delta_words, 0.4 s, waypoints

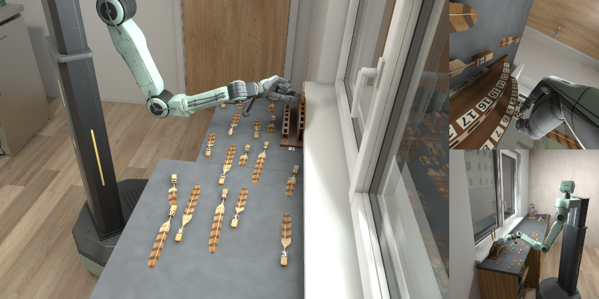R 294 744 1455, 96 21 -17, 19 -4 98, 6, tips 18 37 148, 21 70 150, 8 54 75, -13 52 67. Base. Camera 1643, 0 57 82, 100 -1 0

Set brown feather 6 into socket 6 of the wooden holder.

R left 113 down 11 near 119 tipaway 14 cw 12 tipleft 9 open 11t501494500i499511500m500499512r500497511 B500500500
